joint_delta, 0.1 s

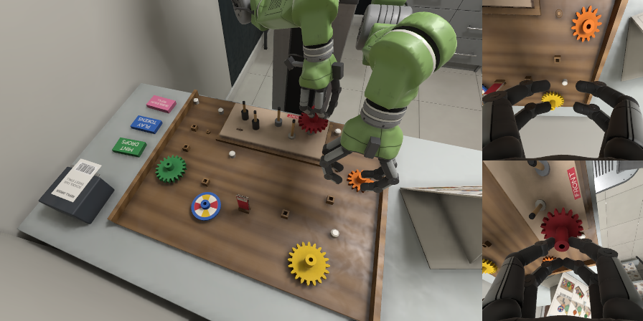R joints -44 -25 75 67 54 -130 -67, 367 119 131, 9 24 -97, -94 34 0, 16, tips 18 -17 146, 18 15 146, -18 6 143, -18 -6 143. L joints 2 -10 63 67 131 133 40, 555 210 142, 26 0 -97, 0 100 0, 34, tips 19 25 131, 18 -25 131, -18 -25 130, -18 25 131. Torso joints 716. Base. Camera 838 122 596, -48 -26 -84, -35 93 -9

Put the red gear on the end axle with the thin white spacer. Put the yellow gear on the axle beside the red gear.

R500503456513469548466485t500508497i500489496m500496499r500504499 Lt500501500i500500500m500500500r500500500 B500500500
